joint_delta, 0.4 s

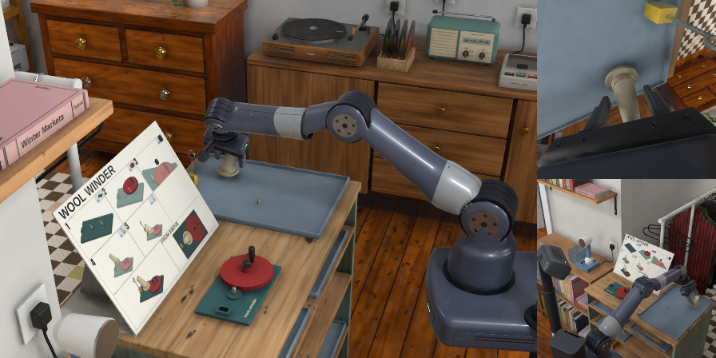R joints 18 67 28 -32 76 95, 688 -324 56, 1 -55 -84, 95 -25 17, 61. Torso joints 439. Base. Camera 389 1437 1039, 10 -86 -51, -99 -11 -1

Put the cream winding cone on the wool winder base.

R500501498500502499460 B500500500
